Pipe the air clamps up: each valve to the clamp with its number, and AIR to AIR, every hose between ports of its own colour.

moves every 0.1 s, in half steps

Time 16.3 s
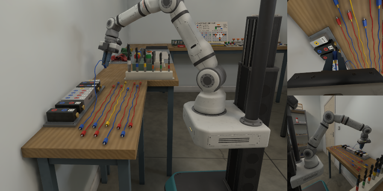C518 R443561572473592470589511455013e533481541

R479480422443518521500
R469484421443518521500
R449502435447516521500
R425526457454514517500
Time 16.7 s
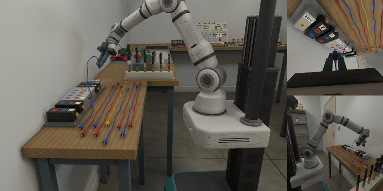C518 R437558557456570443581504442013e533481542

R422550480467510512500
R439566493
R465564499
R484556500
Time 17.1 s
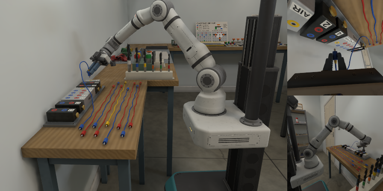C518 R424569554450559436579500438013e522491548

R496538500
R502518499
R502504499500500500500
hold
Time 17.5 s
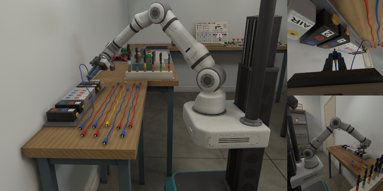C518 R423574554450559436579500438013e520493549

hold
R499510498500498500500
R498520497498498501500
R496526498
